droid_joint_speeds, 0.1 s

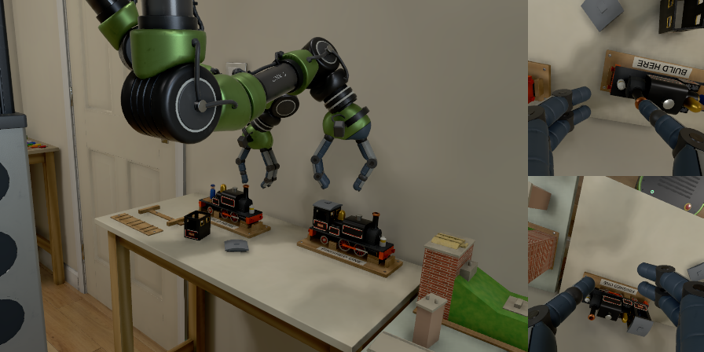R joints -1 -5 112 -36 -88 -118, 456 -278 235, 0 0 -100, -42 91 0, 46, tips 0 -32 145, 12 31 147, -12 31 147. L joints -26 30 50 -34 -102 -59, 572 50 151, 0 1 -100, -10 99 1, 53, tips 0 34 148, 12 -35 146, -12 -35 147. Torso joints 815. Base. Camera -269 -682 452, 74 62 -25, 65 -76 4

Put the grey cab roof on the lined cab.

[0.00, 0.01, -0.02, 0.00, 0.00, 0.00, 0.63, 0.000, 0.000, 0.000, 0.000, 0.000, 0.000, 0.000, 0.000, 0.000, -0.33, -0.60, 0.76, -0.19, 0.39, -0.81, 0.50, 0.000, 0.004, -0.010, 0.000, 0.000, 0.000, 0.000, 0.000, 0.000, 0.001, 0.000, 0.000, 0.00]
